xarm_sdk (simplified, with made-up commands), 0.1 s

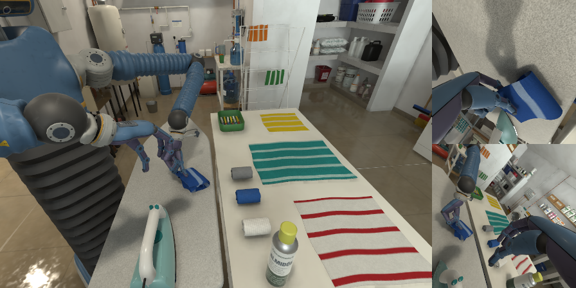R 601 99 1181, 2 24 -97, 9 97 24, 37, tips 15 16 144, 23 67 142, 6 68 142, -10 68 138. L 479 277 935, 82 -33 -48, 58 46 67, 0, tips 17 -30 144, 23 -51 140, 7 -38 65, -9 -36 58. Camera 1014 -113 1514, -55 62 -55, 76 65 -3
right.set_servo_cartesian([600.7, 99.4, 1181.2, 165.9, 0.1, 174.8])
right.set_gripper_position(267)
right.move_thumb(15.2, 16.0, 144.4)
right.move_index(23.0, 67.4, 141.9)
right.move_middle(6.0, 67.8, 142.0)
right.move_ring(-10.3, 67.9, 137.6)
left.set_servo_cartesian([479.2, 277.4, 935.3, 125.3, 34.6, 90.1])
left.set_gripper_position(0)
left.move_thumb(17.0, -30.0, 144.1)
left.move_index(22.6, -51.4, 140.4)
left.move_middle(6.5, -37.9, 65.3)
left.move_ring(-8.8, -35.8, 58.0)

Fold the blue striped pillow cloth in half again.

right.set_servo_cartesian([600.7, 99.5, 1181.3, 165.9, 0.1, 174.8])
right.move_thumb(14.8, 14.6, 144.0)
right.move_index(23.0, 66.8, 141.8)
right.move_middle(6.0, 67.3, 141.9)
right.move_ring(-10.3, 67.1, 137.7)
left.set_servo_cartesian([483.2, 286.5, 960.0, 131.8, 28.9, 94.6])
left.move_thumb(16.6, -33.2, 143.4)
left.move_index(21.5, -45.2, 137.7)
left.move_middle(7.0, -37.0, 65.9)
left.move_ring(-8.8, -35.8, 57.9)
